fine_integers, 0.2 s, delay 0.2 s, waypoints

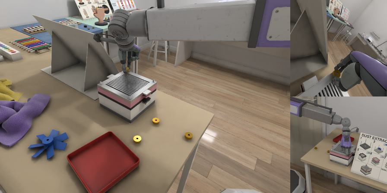R 797 -27 877, 0 0 -100, 41 -91 0, 17, tips 15 30 122, 24 62 123, 6 63 123, -9 30 74, -17 31 64. Base. Camera 391 517 1216, 40 -71 -58, -85 -52 5
79738,-2678,87677,30710,6539,-52,1738,1545,2996,12168,2350,6176,12269,608,6291,12278,-868,3007,7359,-1651,3081,6400,0,0,0

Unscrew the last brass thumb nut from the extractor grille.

79567,-2782,87677,29401,11040,-26,276,1686,5364,11169,2156,4908,11919,539,5002,11727,-858,2845,6755,-1555,2972,6005,0,-1,0
